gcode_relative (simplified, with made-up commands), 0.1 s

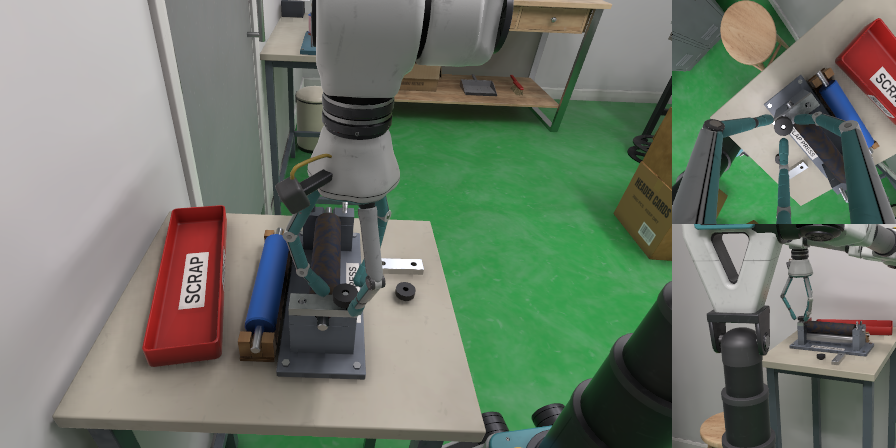R 497 -40 114, 0 0 -100, 22 -98 0, 37, tips 0 -25 200, 21 12 199, -22 12 199. Camera 569 295 468, -14 -79 -60, -99 14 3

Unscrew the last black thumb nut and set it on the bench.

G91 G1 X0.0 Y0.0 Z0.0 A0.0 B0.0 C0.0 S37.4
